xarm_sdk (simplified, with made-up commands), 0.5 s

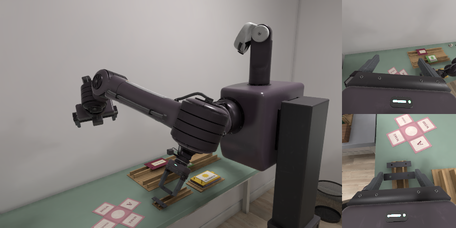R 348 204 61, 0 64 -77, 100 0 1, 90. L 400 472 420, 78 -29 -56, -30 -95 8, 110. Base. Camera -410 780 648, 76 -61 -25, -63 -77 -3
right.set_servo_cartesian([347.5, 204.2, 60.6, 179.6, -39.9, 90.4])
right.set_gripper_position(692)
left.set_servo_cartesian([400.4, 471.7, 419.8, 172.1, -55.7, -11.3])
left.set_gripper_position(850)
base.move(0.0, 0.0, 0.0)

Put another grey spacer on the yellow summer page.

right.set_servo_cartesian([348.5, 104.2, 67.0, 179.9, -33.6, 90.0])
right.set_gripper_position(661)
left.set_servo_cartesian([400.4, 471.0, 420.1, 172.3, -55.7, -11.4])
base.move(0.0, -0.1, 0.0)
